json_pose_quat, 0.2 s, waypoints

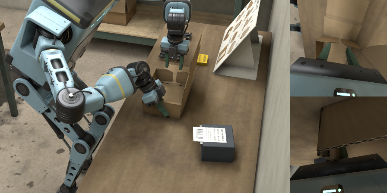R 541 -213 25, 55 4 -83, -6 100 1, 10. L 504 9 99, 0 0 -100, 100 6 0, 49. Base. Camera 920 -1525 1119, -27 75 -60, 94 34 0
{"right": {"position": [0.541, -0.213, 0.025], "rotation": [0.290, -0.026, 0.956, 0.011], "gripper": 0.010}, "left": {"position": [0.504, 0.009, 0.099], "rotation": [0.002, -0.685, -0.729, 0.001], "gripper": 0.049}, "base": [0.000, 0.000, 0.000]}

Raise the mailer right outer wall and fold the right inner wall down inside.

{"right": {"position": [0.540, -0.214, -0.001], "rotation": [0.297, -0.027, 0.954, 0.011], "gripper": 0.009}, "left": {"position": [0.505, 0.009, 0.098], "rotation": [0.003, -0.685, -0.729, 0.001]}}
